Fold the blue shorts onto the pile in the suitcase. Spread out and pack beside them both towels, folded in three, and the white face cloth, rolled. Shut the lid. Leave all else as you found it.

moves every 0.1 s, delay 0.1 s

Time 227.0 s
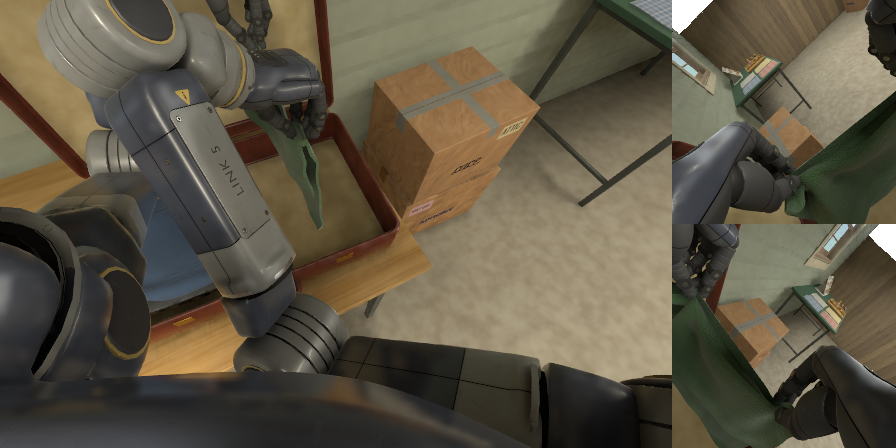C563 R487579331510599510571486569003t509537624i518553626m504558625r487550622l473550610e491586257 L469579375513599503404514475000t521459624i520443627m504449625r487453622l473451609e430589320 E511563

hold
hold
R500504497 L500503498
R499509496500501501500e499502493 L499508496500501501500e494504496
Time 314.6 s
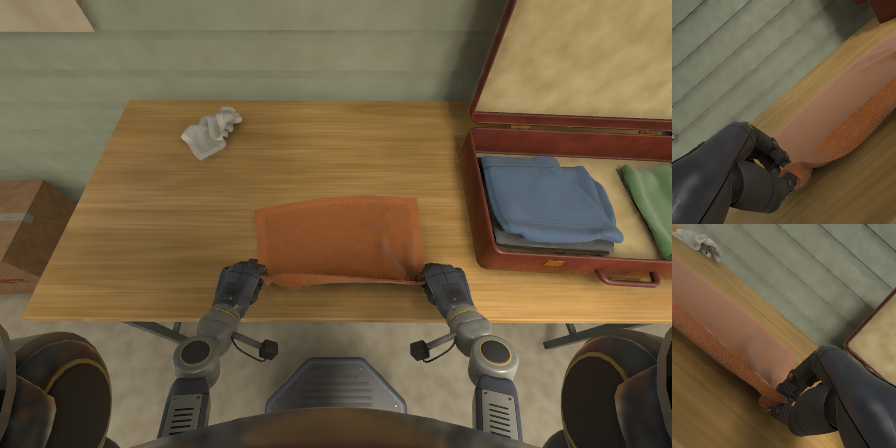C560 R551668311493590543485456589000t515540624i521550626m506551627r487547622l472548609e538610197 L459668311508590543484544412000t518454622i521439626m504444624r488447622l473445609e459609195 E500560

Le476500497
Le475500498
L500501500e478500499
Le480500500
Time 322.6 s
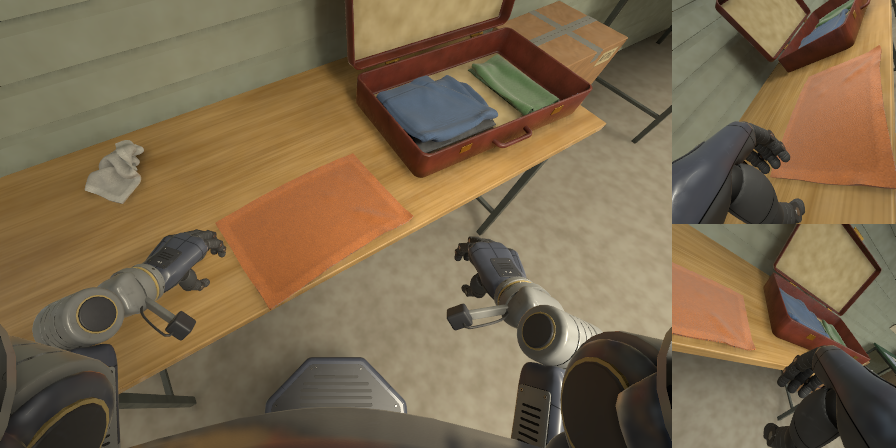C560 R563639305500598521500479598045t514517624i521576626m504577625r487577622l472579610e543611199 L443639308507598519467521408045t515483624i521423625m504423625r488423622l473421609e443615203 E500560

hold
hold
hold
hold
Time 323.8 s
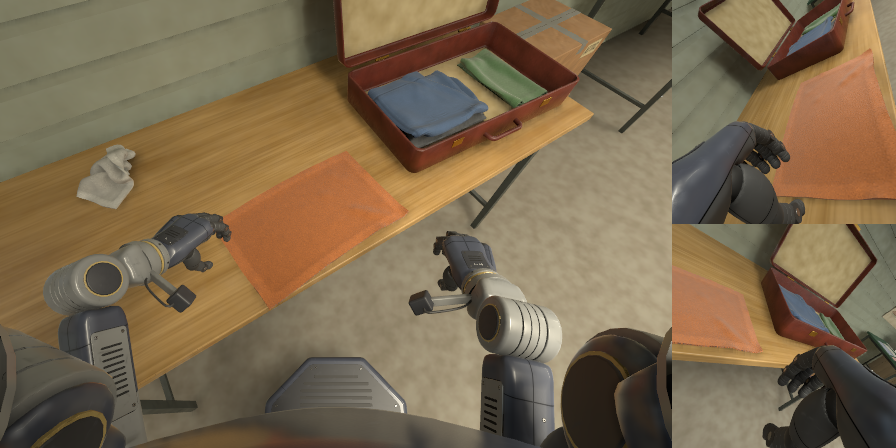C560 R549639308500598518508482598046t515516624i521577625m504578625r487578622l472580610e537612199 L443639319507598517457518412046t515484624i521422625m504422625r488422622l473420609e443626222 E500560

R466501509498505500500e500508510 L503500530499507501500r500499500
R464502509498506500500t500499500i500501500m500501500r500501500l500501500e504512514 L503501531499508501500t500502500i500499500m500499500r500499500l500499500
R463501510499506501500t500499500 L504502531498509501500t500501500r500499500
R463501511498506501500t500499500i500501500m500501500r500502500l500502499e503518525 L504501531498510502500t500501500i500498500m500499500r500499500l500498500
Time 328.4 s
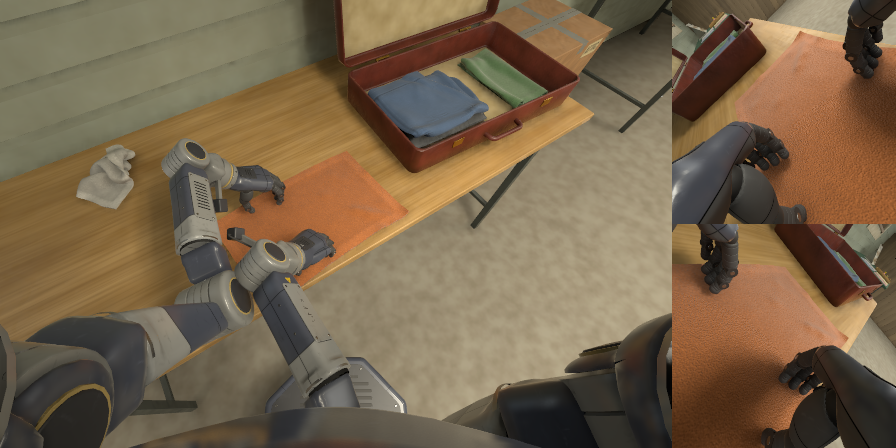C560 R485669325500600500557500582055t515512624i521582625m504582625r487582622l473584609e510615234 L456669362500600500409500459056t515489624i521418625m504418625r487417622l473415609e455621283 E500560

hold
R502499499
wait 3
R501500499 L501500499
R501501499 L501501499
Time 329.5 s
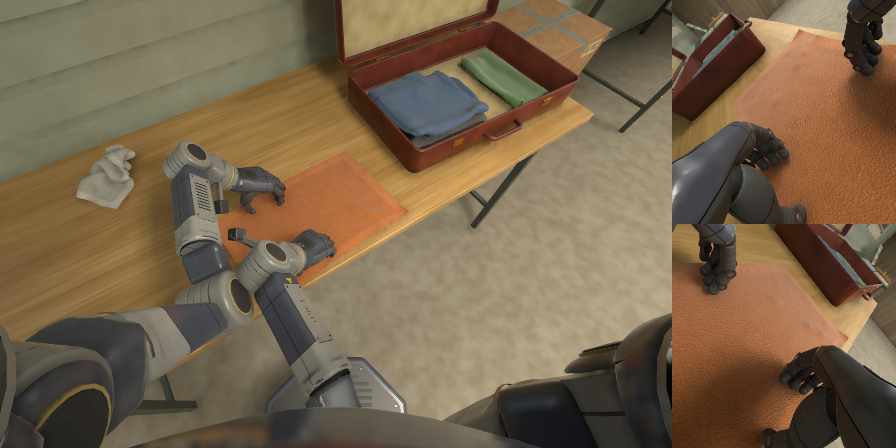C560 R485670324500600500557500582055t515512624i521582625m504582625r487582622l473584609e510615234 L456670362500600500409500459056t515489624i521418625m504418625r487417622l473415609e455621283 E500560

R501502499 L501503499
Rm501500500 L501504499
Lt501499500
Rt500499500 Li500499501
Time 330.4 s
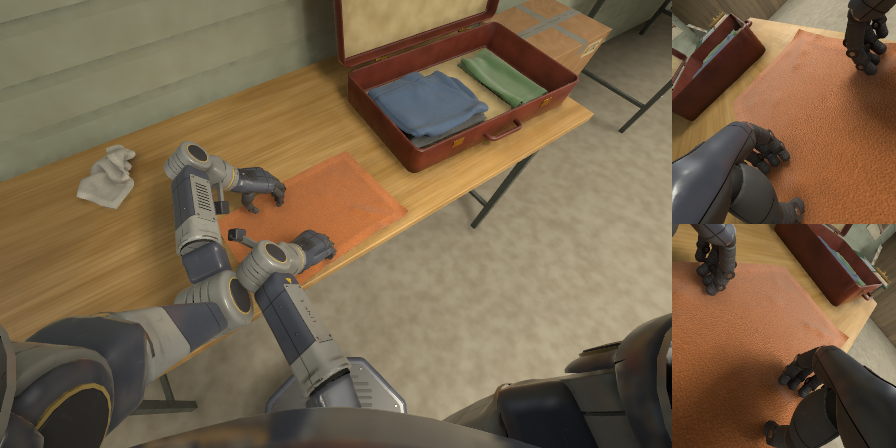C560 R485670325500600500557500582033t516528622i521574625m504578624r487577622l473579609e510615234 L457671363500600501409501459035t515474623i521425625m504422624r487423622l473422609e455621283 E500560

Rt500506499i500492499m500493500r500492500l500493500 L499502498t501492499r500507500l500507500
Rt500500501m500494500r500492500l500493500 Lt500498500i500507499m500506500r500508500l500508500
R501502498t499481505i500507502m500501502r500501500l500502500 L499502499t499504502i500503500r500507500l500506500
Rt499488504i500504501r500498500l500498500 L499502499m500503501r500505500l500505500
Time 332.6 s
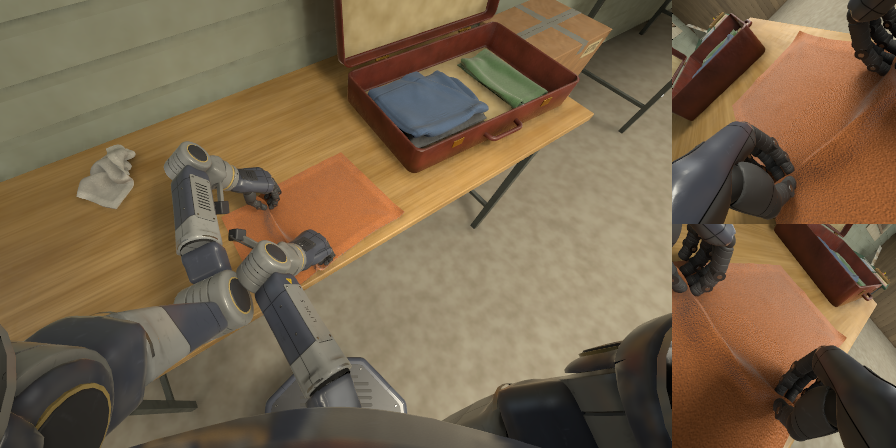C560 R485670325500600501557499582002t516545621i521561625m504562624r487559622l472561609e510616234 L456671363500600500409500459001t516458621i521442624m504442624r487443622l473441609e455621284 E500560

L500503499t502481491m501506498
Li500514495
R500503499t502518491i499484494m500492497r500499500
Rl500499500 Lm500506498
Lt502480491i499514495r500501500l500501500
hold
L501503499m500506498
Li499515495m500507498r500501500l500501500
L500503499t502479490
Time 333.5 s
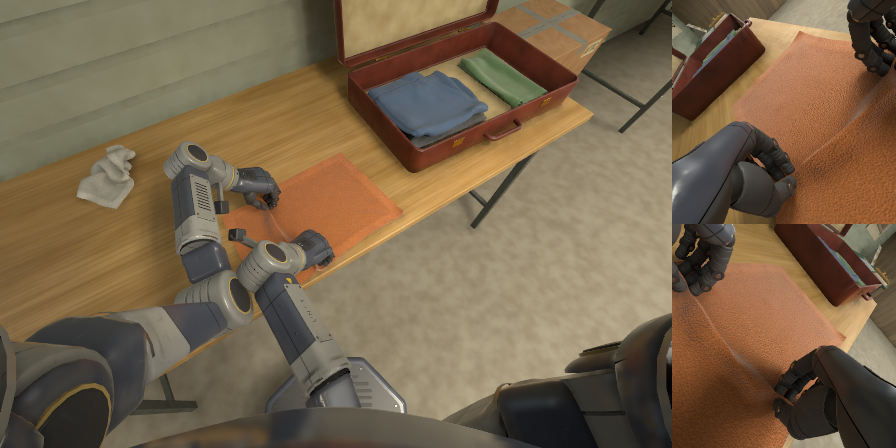C560 R485670325500600501557499582001t516545621i522561625m504562625r487556622l472558609e510615234 L456671363500600500409500459000t517458622i521442625m504442624r487446622l473444609e455621284 E500560

Rt502519491
R500500499 L500500499t502478490i499515494m501507497r500501500l500501500
R500495499 L500493499
R500489499m500492497r500499500 L501487499i499515494r500501500l500501500
R501484499 L501483499t502478490
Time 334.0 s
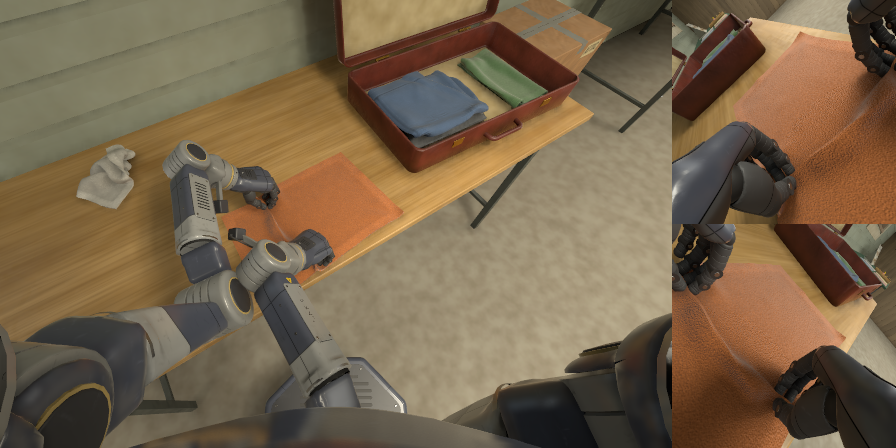C560 R485669325500600500557500582001t517545621i522561625m504561625r487556622l472558609e510615234 L456670362500600500409500459000t516458622i520443625m504443625r487447622l473445609e455621283 E500560

R501481498 L501480499i500516494m500507497r500501500l500501500
R501480498i498483494 L501479499
R501479499 L501479499t502477489m500508497
R501478500l501499500 L501478499i498517493r500501500
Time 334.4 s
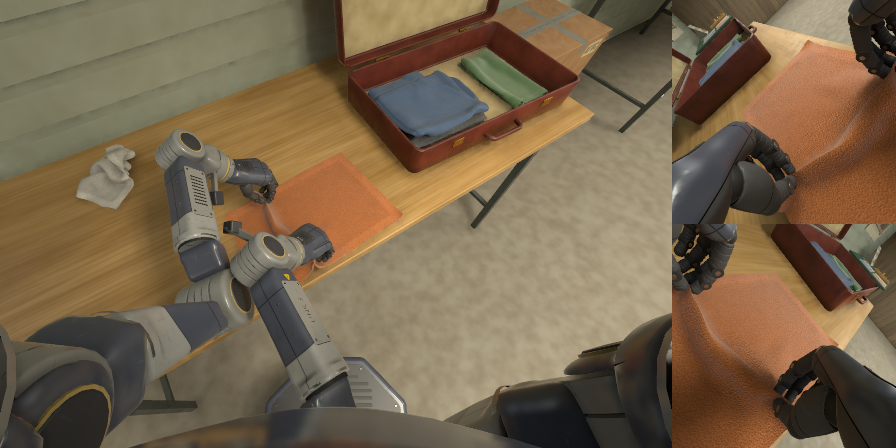C560 R485662324500600500557500582001t517545621i522561625m504561625r487555622l472558609e508614232 L456662362500600500409500459000t517457622i522443625m504444625r487448622l473446609e455620284 E500560

R501477500t502520490r500499500 L501477499l500501500
R501476499m501492497 L501476499
R500475499 L500475499
R500474499 L500474499
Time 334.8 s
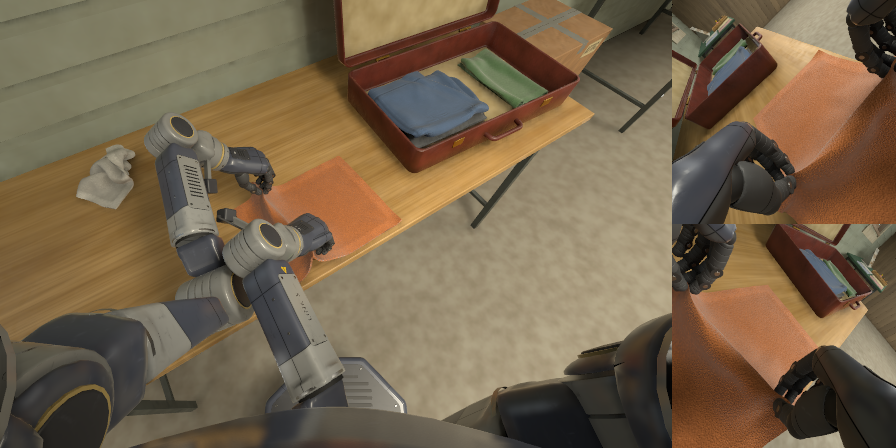C560 R486652324500600500557500582001t516545621i521561625m504560625r487555622l473557609e505611232 L456652362500600500409500459000t516457622i520442625m503445624r487449622l473447609e456619285 E500560

R500475499e493494503 L499474499
R498475499 L499474499500500499500t502477489
R499480499i499483494 L499480499
R500490499 L500491499m501507497
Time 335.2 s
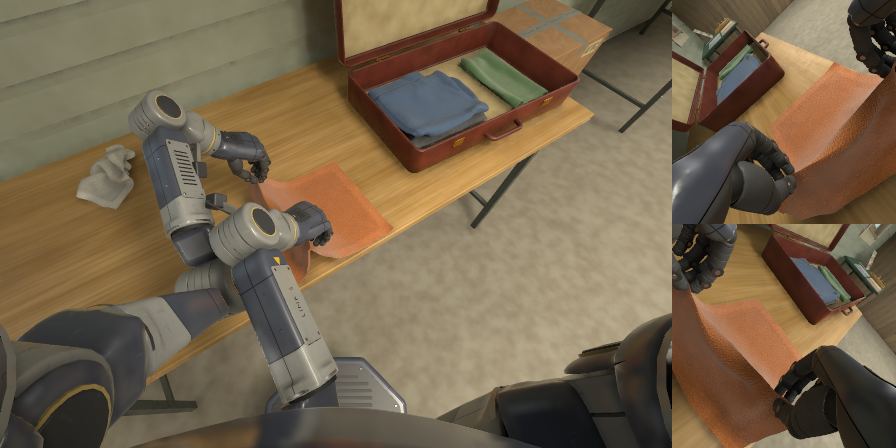C560 R485639324500600500557500582001t516545621i521561625m504560625r487555622l473557609e501607232 L456639362501600501409501458000t516457622i520442626m503445624r487449622l473447609e456617290 E500560

Li500518493
Rm500492497l500499500 Lr500501500
Ri500483493 L501499499
Rr500499500 Ll500501500
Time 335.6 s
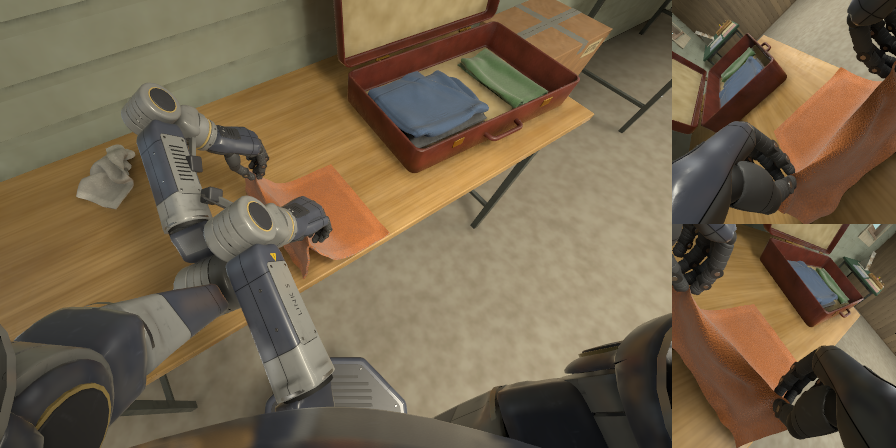C560 R485638324500600500557500582001t516544622i520560626m504560625r487555622l473556609e501607232 L456638362501600500409501459000t517457623i521443626m503445625r487450622l473447609e456616290 E500560

hold
Rt502521490
R501500499501500500500
hold
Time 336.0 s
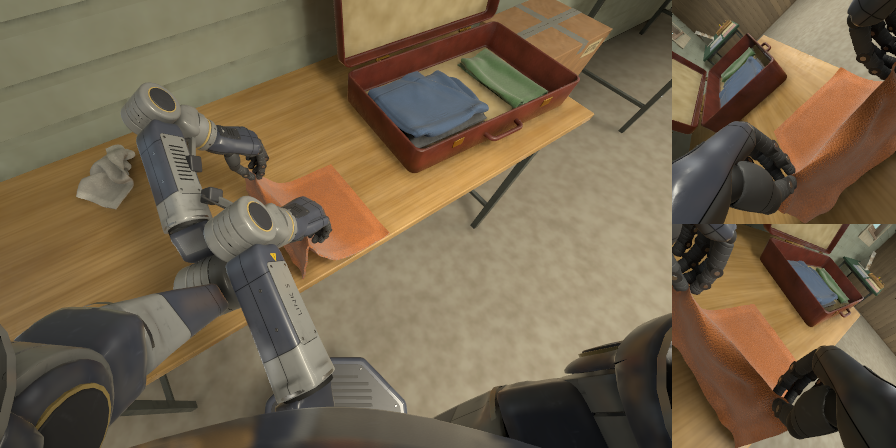C560 R485638324500600500557500582000t517544622i522560626m504559625r487554622l473556609e501607232 L456638362501600500409501459000t517457623i521443626m504445625r487450622l473448609e456616290 E500560

hold
hold
hold
hold
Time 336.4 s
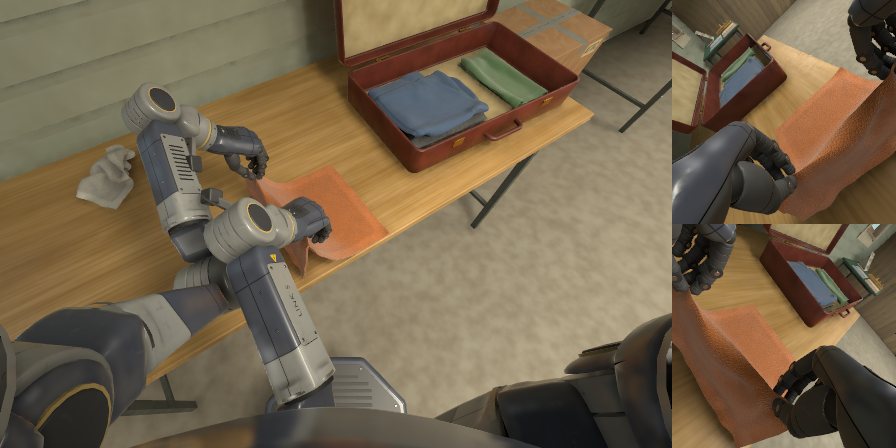C560 R485638324500600501557499582000t517545622i522560626m504559625r487554622l473556609e501607232 L456638362501600500409501459000t517457623i521443626m504445625r487450622l473448609e456616290 E500560

hold
hold
hold
hold
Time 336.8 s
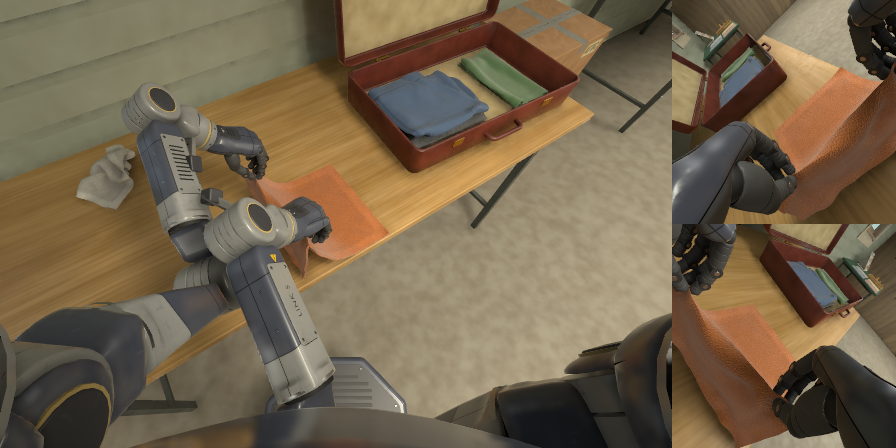C560 R485638324500600501557499582000t517545622i522560626m504559625r487554622l473556609e501607232 L456638362501600500409501459000t517457623i521443626m504445625r487450622l473448609e456616290 E500560

hold
R499489498 L499489499
R496478498 L497478499500501499500
R495474498501501499500 L496473498501501499500
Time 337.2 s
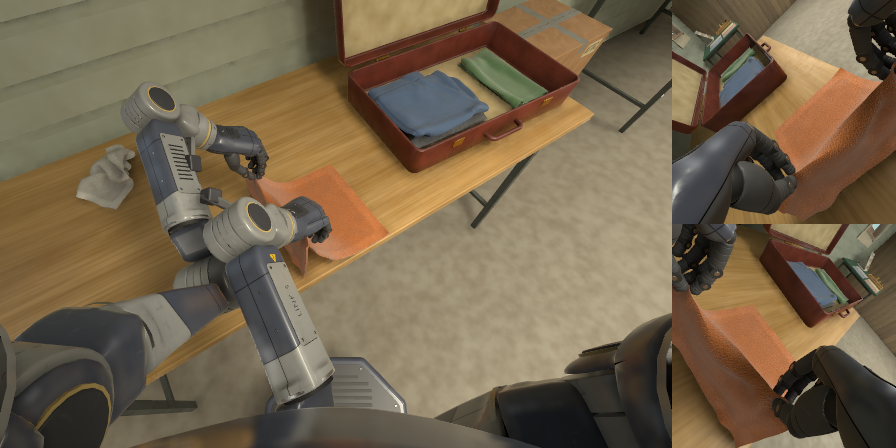C560 R484637324500600501557499582000t517545622i522560626m504559625r487554622l473556609e501606232 L455637362501600500409501459000t517457623i521443626m504445625r487450622l473448609e455616290 E500560

R495475498 L496474498
R495476498501500499500 L495476499500500499500e500490512
R494476498502500499500 L495476499500501498500e500489513
R493477498502501499500 L495477499e495491511
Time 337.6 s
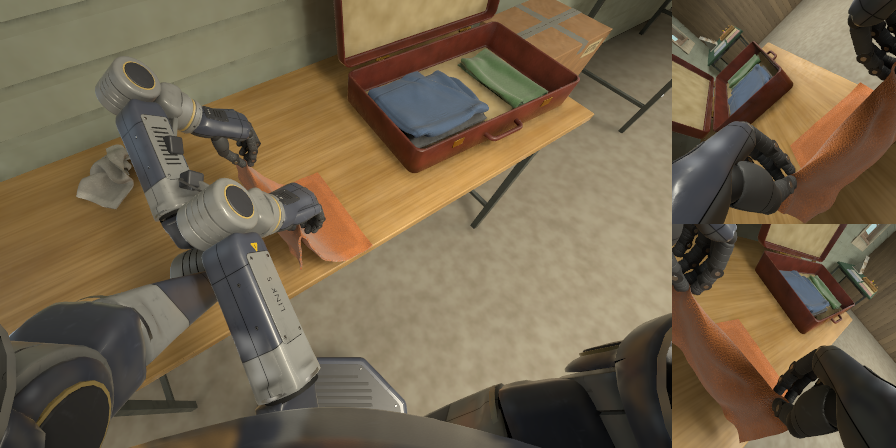C560 R482626324502600502558498582000t517545622i522560626m504559625r487554622l473556609e496601232 L453626362503600501409503459000t517457623i521443626m504445625r487450622l473448609e455612295 E500560

R493479497 L494478499501501499500e482495506
R493480497501501499500 L493479498e471498502
R493481497 L493481497501500498500e469498500
R492483497502501499500 L493483498e473497501
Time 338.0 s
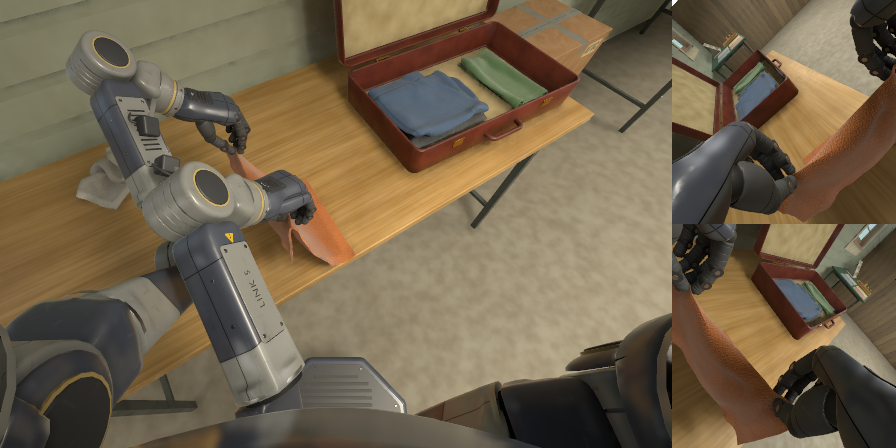C560 R478617323503600504559495581000t517545622i522560626m504559625r487554622l473556609e493597233 L450616362504600502408505461000t517457623i521443626m503445625r487450622l473448609e448610298 E500560

R492484497 L494484498500501498500e476495502
R493485497501501499500 L494485498500501498500e479494502
R493487498501501499500 L494487499501501498500e482494501
R493489497502500499500 L494488499e484495501
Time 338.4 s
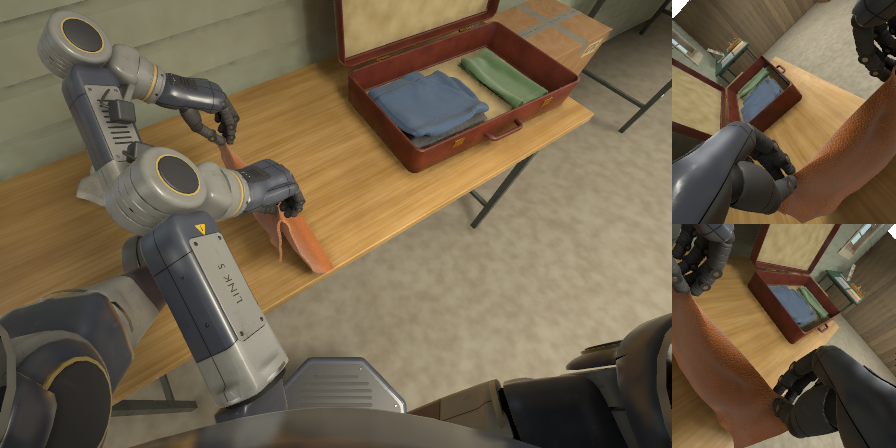C560 R474609323505600506560492580000t517545622i522560626m504559625r487554622l473556609e490592234 L447609361508600503408508462000t517457623i521442626m503445625r487450622l473448609e436607299 E500560

R493489497502500499500 L494489498501500498500e486495501
R493491497 L494491498501500498500e488496500
R494492498501501500500 L494492498501501498500e489496500
R495493498501501500500 L495493498e491496501
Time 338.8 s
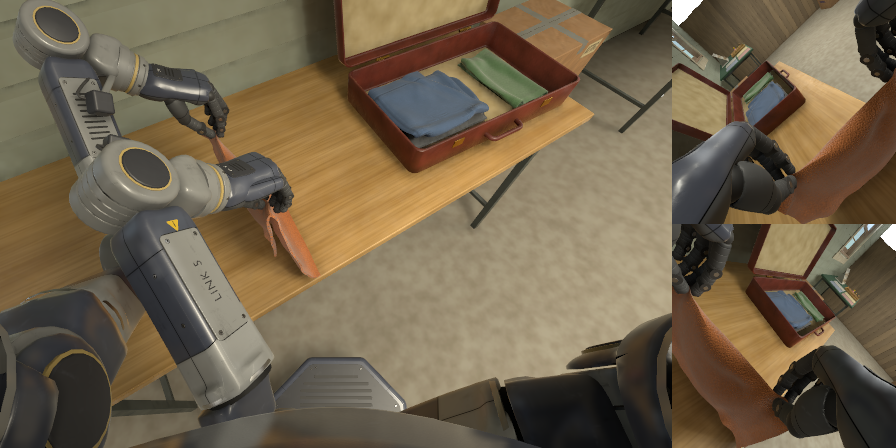C560 R471605322507599508560490579000t517545622i522561626m504559625r487554622l473556609e488589235 L444605361510599504408511462000t517457623i521442626m503445625r487450622l473448609e430606299 E500560

R495495497501501499500 L496494499e493496500
R496496497 L497496499501500499500e494497500
R497496498501500500500 L497496498e495498500
R497497498501500500500 L497497498500501499500e495498500
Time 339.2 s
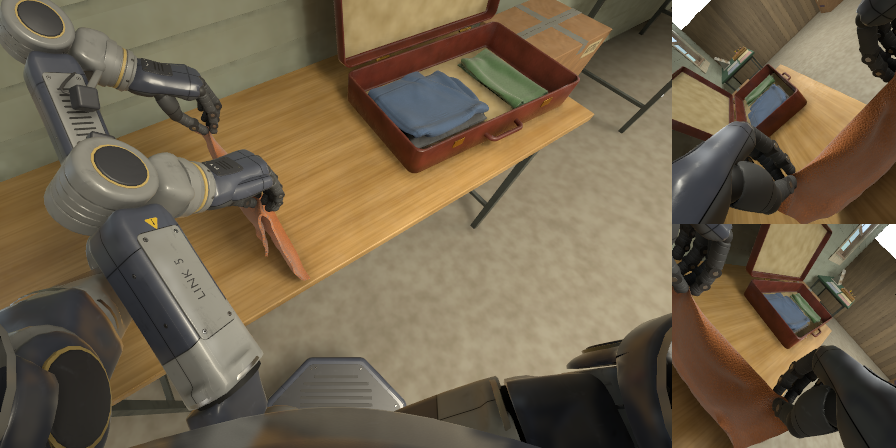C560 R469603321508599509561488578000t517545622i522561626m504559625r487554622l473556609e488588235 L442603361512599505408513463000t517457623i521442626m503445625r487450622l473448609e428605299 E500560

R497498498 Le496498500
R499499499501500500500 L499498499
R500499499 Le495499498
Re500502504
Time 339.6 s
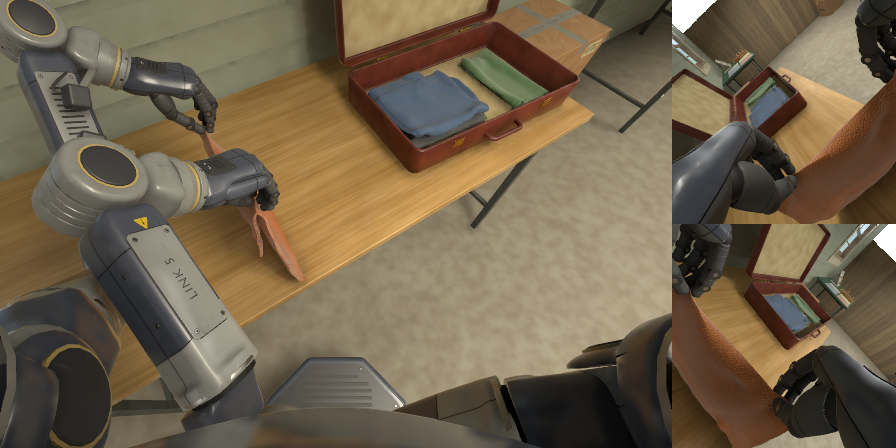C560 R467602321508599510561487578000t517545622i522561626m504559625r487554622l473556609e487588235 L441602361513599504408514464000t517457623i521442626m503445625r487450622l473448609e427604299 E500560

R501499498500500500500
hold
hold
hold
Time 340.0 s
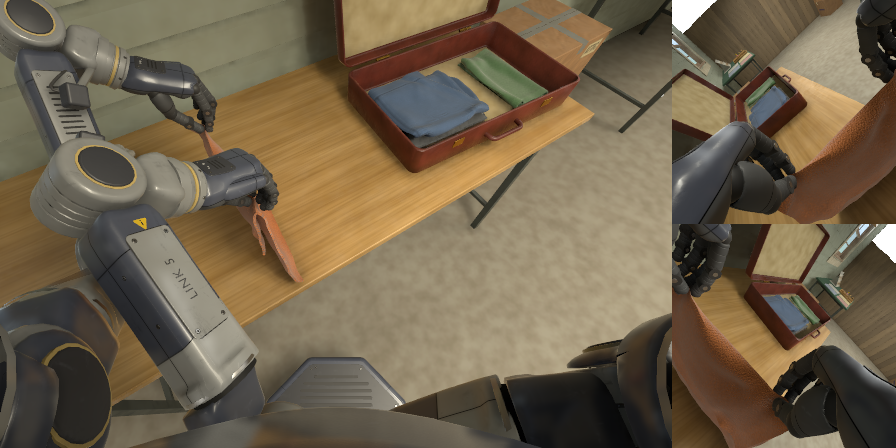C560 R467602321508599510561487578000t517545622i522561626m504559625r487554622l473556609e488588236 L440602361513599504408514464000t517457623i521442626m503445625r487450622l473448609e425604298 E500560

hold
hold
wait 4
R501497499 L501498499
R501492499e499492501 L501492499e499493499
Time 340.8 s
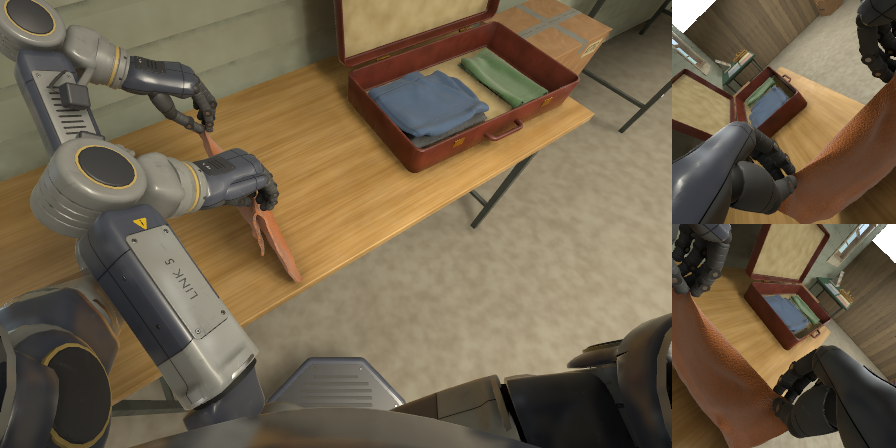C560 R467602321508599510561487578000t517545622i522561626m504559625r487554622l473556609e488588236 L440602361513599504408514464000t517457623i521442626m503445625r487450622l473448609e425604298 E500560

R501485499e500485501 L501485498e500486499
R501479498e500480501 L501479498e500480500
R502475498e499477502 L502474498e499477501
R502473499e498475502 L501472499e499476502
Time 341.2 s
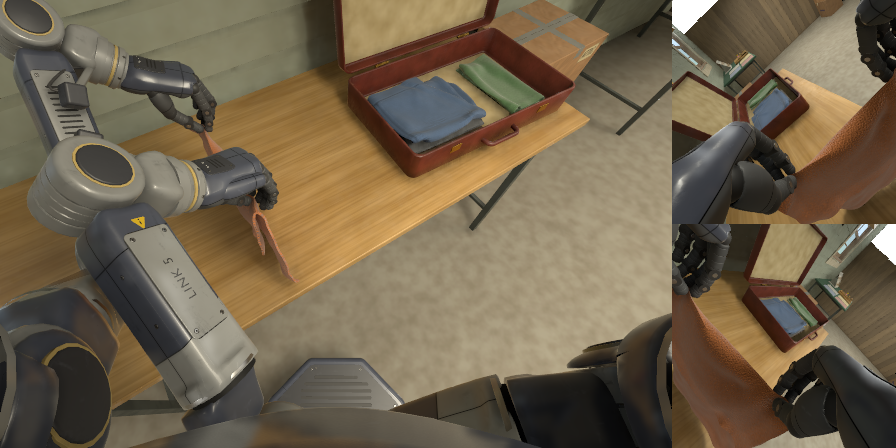C560 R467601321508599510561487578000t517545622i522561626m504559625r487554622l473556609e487589236 L440601361513599504408514464000t517457623i521442626m503445625r487450622l473448609e425605298 E500560

R501476499e499477502 L501476499e500478501
R501480499e500479501 L501480499e500480500
R501481499e500480501 L501481499e500481499
R501479499e499479501 L501479499e499480500
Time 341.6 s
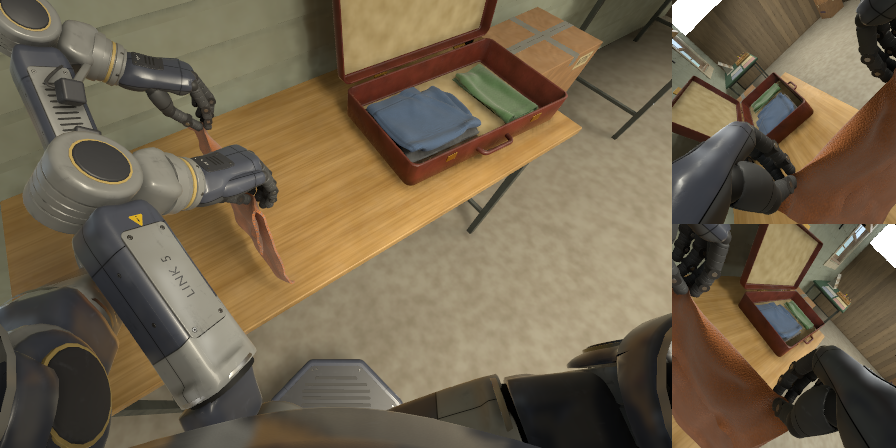C560 R467600321508599510561487578000t517545622i522561626m504559625r487554622l473556609e487589236 L440601361513599504408514464000t517457623i521442626m503445625r487450622l473448609e425604299 E500560

R501479498e499480502 L502479499e500480500
R501480498e500480501 L501480499e500480500
R502480499e500480501 L501480499e500480499
R502481499e500480501 L501480498e500480499
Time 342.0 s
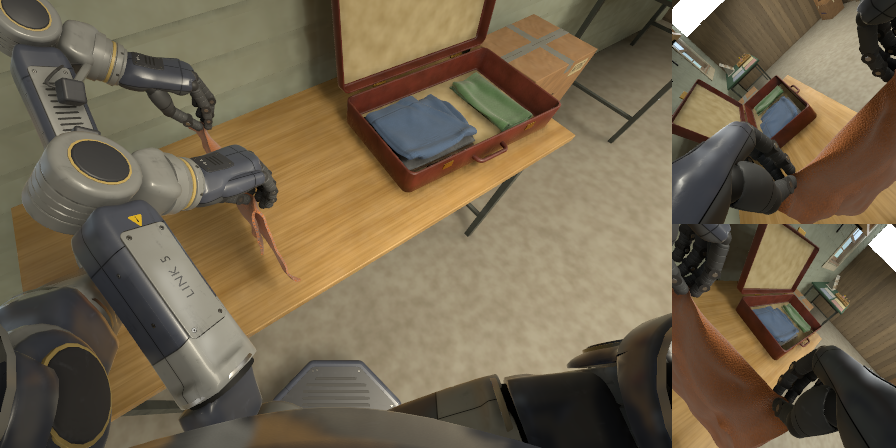C560 R467600321508599510561487578000t517545622i522561626m504559625r487554622l473556609e487589236 L440601361513599504408514464000t517457623i521442626m503445625r487450622l473448609e425604299 E500560

R501485499e501482501 L502484498e500483497
R501492498e501489501 L501491499e500489498
R501497498 L501497499
hold
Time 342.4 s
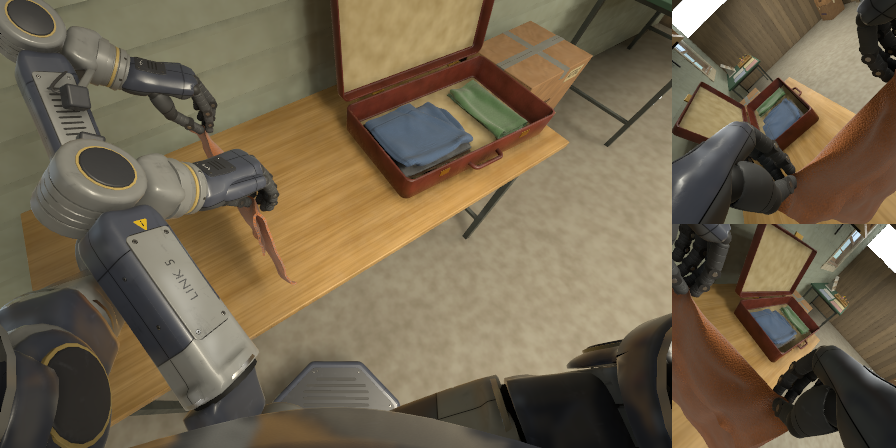C560 R467602321508599510561487578000t517545622i522561626m504559625r487554622l473556609e488589236 L440602361513599504408514464000t517457623i521442626m503445625r487450622l473448609e425604298 E500560

hold
L501498499501500500500
hold
hold
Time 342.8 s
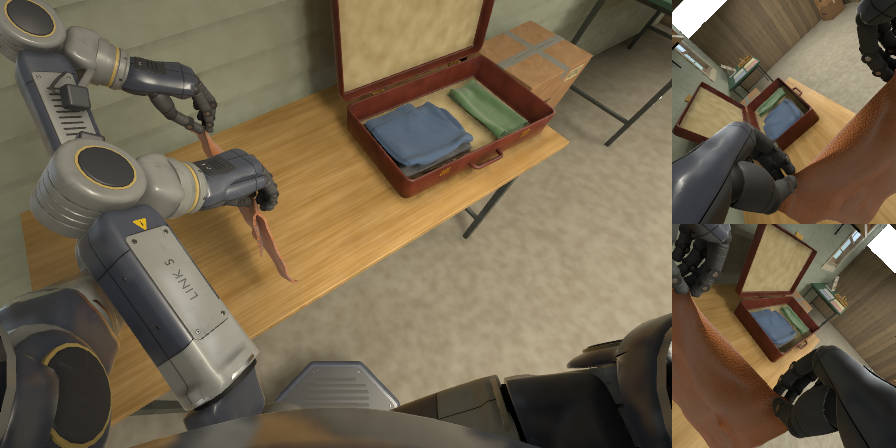C560 R467602321508599510561487578000t517545622i522561626m504559625r487554622l473556609e488588235 L440602361513599505408514464000t517457623i521442626m503445625r487450622l473448609e425604298 E500560

hold
hold
hold
hold
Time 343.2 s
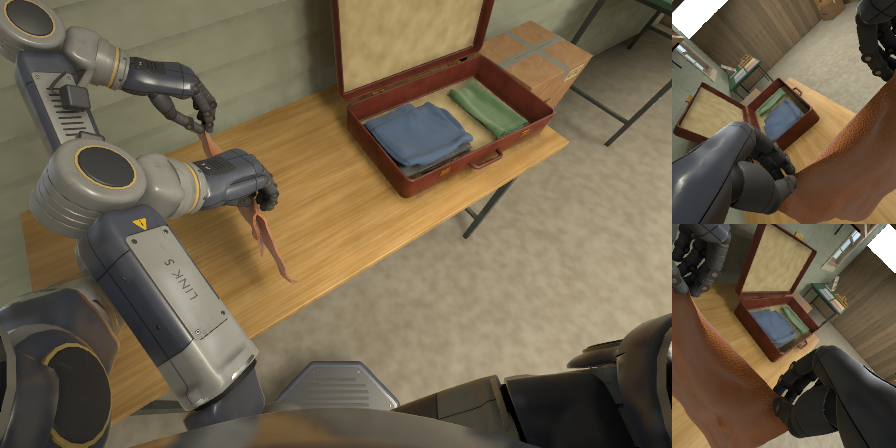C560 R467602321508599510561487578000t517545622i522561626m504559625r487554622l473556609e488588236 L440602361513599505408514464000t517457623i521442626m503445625r487450622l473448609e425604298 E500560

hold
hold
hold
hold
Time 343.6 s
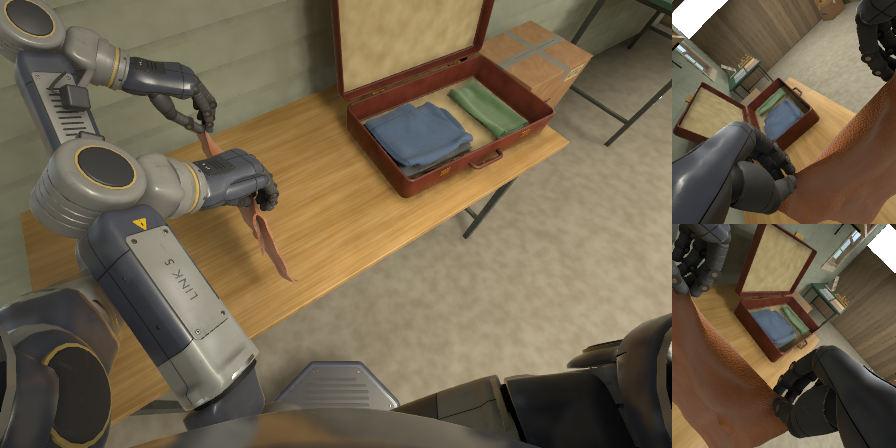C560 R467602321508599510561487578000t517545622i522561626m504559625r487554622l473556609e488588236 L440602361513599505408514464000t517457623i521442626m503445625r487450622l473448609e425604298 E500560

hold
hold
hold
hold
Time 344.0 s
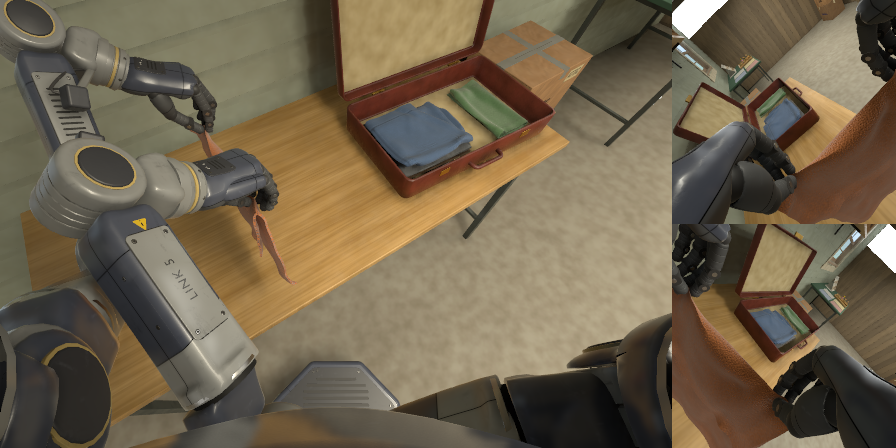C560 R467602321508599510561487578000t517545622i522561626m504559625r487554622l473556609e488588236 L440602361513599505408514464000t517457623i521442626m503445625r487450622l473448609e425604298 E500560

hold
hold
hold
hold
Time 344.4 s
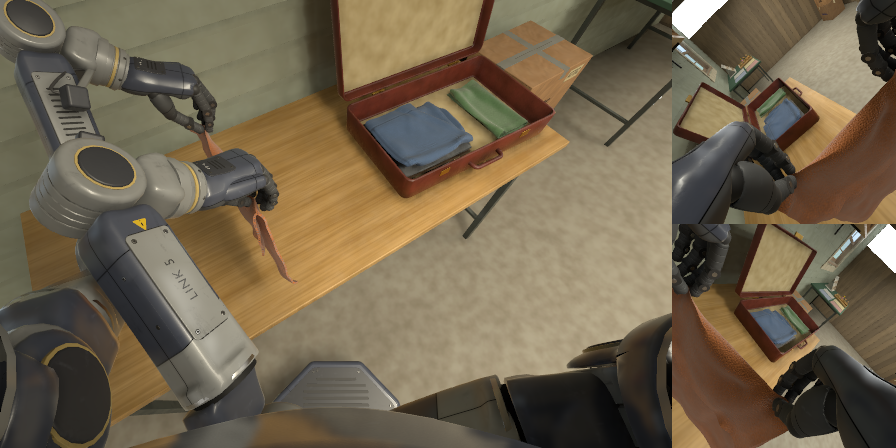C560 R467602321508599510561487578000t517545622i522561626m504559625r487554622l473556609e488588236 L440602361513599505408514464000t517457623i521442626m503445625r487450622l473448609e425604298 E500560

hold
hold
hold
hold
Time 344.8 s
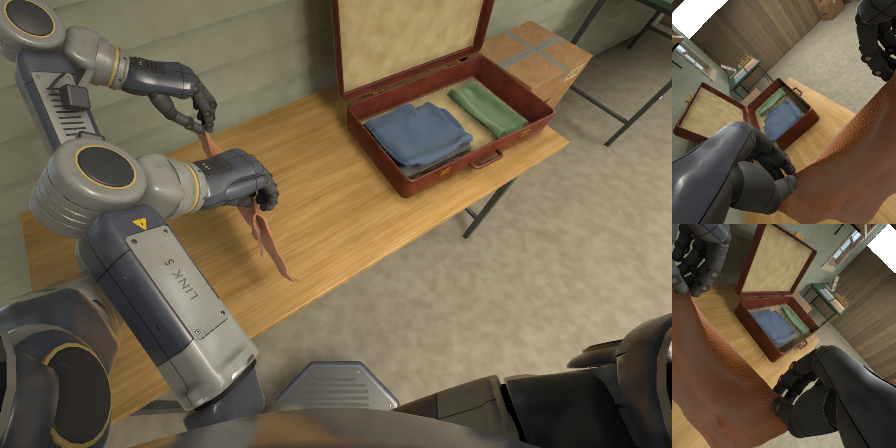C560 R467602321508599510561487578000t517545622i522561626m504559625r487554622l473556609e488588236 L440602361513599505408514464000t517457623i521442626m503445625r487450622l473448609e425604298 E500560

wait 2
B502498500
B505495499
B509490499
B513486499
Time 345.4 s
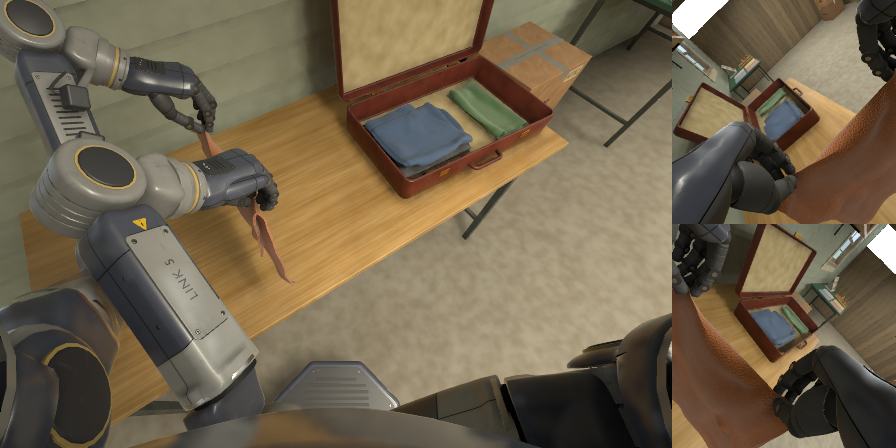C560 R467602321508599510561487578000t517545622i522561626m504559625r487554622l473556609e489588237 L441602361513599505408514464000t517457623i521442626m503445625r487450622l473448609e427604300 E500560

B516482499
B520478498
B524474497
B527471497
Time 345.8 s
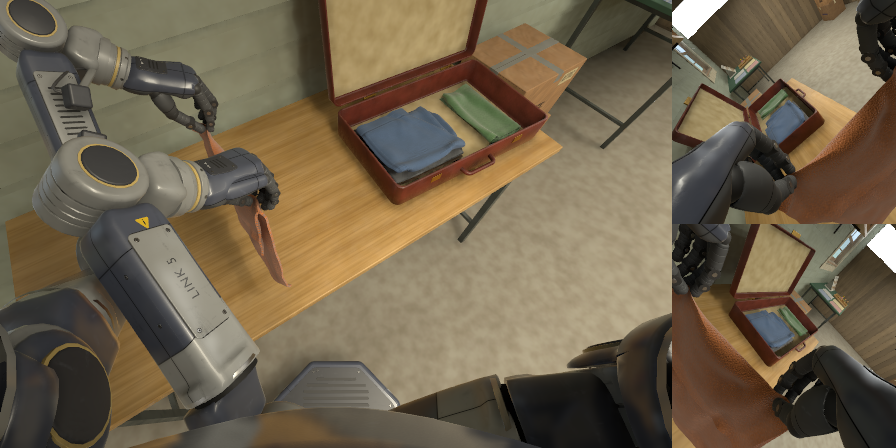C560 R468602321508599510561487578000t517545622i522561626m504559625r487554622l473556609e488588236 L441602362513599505408514464000t517457623i521442626m503445625r487450622l473448609e426604299 E500560

B529468497
B532465497
R502499499 B536461496
B539458496
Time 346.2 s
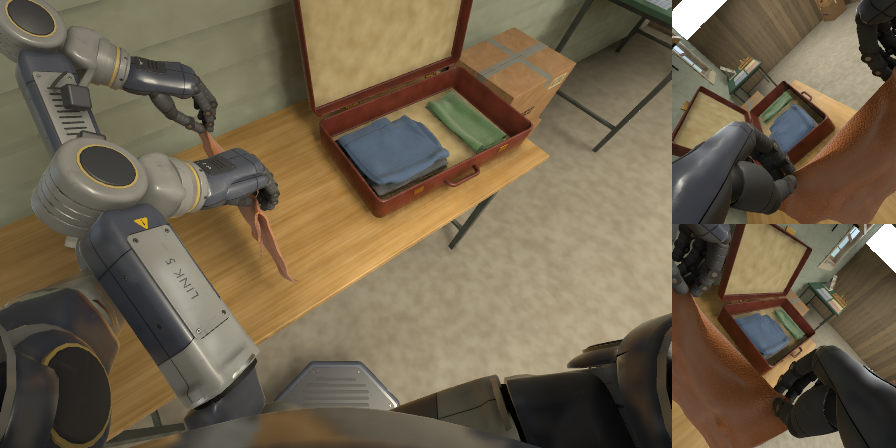C560 R468602321508599510561487578000t517545622i522561626m504559625r487554622l473556609e488588236 L441602361513599505408514464000t517457623i521442626m503445625r487450622l473448609e426604299 E500560

B541456496
B542454496
B544452496
B546450495
